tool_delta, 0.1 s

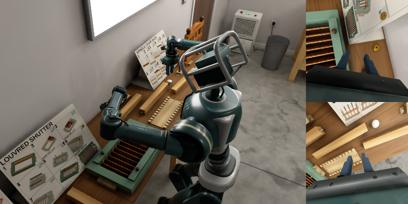R 129 888 1413, 0 100 0, 68 0 73, 28. L -229 962 975, -38 87 -31, -63 0 77, 43. Base. Camera 1075, 2 63 78, 100 -3 0

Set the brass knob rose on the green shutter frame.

R499499499500500500500 L501499501500500500500 B503491500
